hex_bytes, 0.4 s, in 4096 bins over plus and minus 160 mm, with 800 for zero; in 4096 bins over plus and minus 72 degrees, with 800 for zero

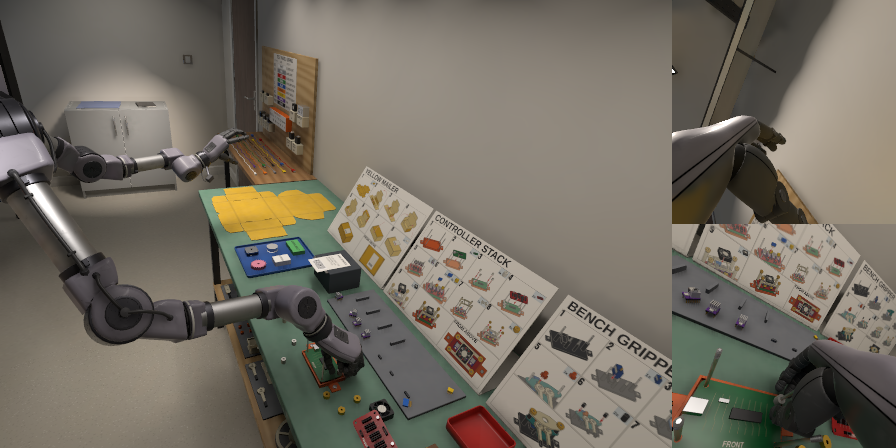R 60 698 664, -1 100 0, 100 1 9, 18, tips 15 30 124, 22 63 126, 5 63 125, -11 40 63, -27 38 57. L -342 438 1495, 62 23 75, -35 94 0, 96, tips 15 12 123, 26 -105 124, 5 -106 125, -16 -106 122, -40 -102 103. Base. Camera 727, 3 44 90, 100 -7 0

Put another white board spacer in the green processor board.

8007FF7E0800800800D118008008008008008008008008008027FF80E80380181A800800800800800800000800800800800800800800800800800800800800800800800800800
